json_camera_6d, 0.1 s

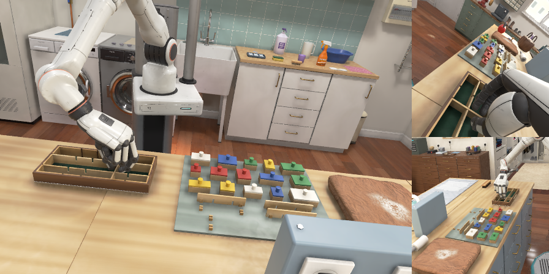R -274 87 888, -10 86 50, 99 10 3, 13, tips 21 50 176, 34 83 178, 9 83 177, -14 57 90, -31 56 80. Base. Camera 579, 12 -87 -48
{"arm": {"position": [-0.274, 0.087, 0.888], "rotation": [0.026, -0.502, 0.865, 0.995, 0.098, 0.027], "gripper": 0.013, "thumb": [0.021, 0.050, 0.176], "index": [0.034, 0.083, 0.178], "middle": [0.009, 0.083, 0.177], "ring": [-0.014, 0.057, 0.090], "little": [-0.031, 0.056, 0.080]}, "base": [0.000, 0.000, 0.000]}

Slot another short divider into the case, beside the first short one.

{"arm": {"position": [-0.261, 0.065, 0.872], "rotation": [0.061, -0.497, 0.865, 0.993, 0.115, -0.004], "gripper": 0.013, "thumb": [0.021, 0.049, 0.176], "index": [0.033, 0.084, 0.178], "middle": [0.009, 0.083, 0.177], "ring": [-0.014, 0.057, 0.093], "little": [-0.030, 0.056, 0.082]}, "base": [0.000, 0.000, 0.000]}
